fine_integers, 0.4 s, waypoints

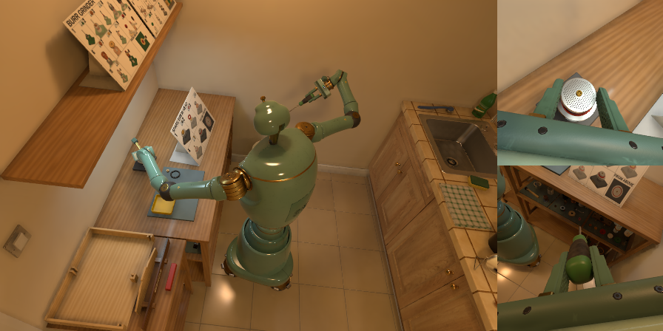R 282 -568 1108, 39 67 -63, 91 -21 35, 29. L 746 336 885, 74 -17 -66, -23 -97 0, 49. Camera -435 762 2195, 41 -49 -77, -70 -71 7
28180,-56837,110838,-19259,-18077,-11984,2857,74614,33608,88531,27564,-3154,12580,4917

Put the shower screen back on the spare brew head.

28144,-56795,110894,-19243,-18073,-12005,0,74841,33113,88181,27539,-3150,12608,3926
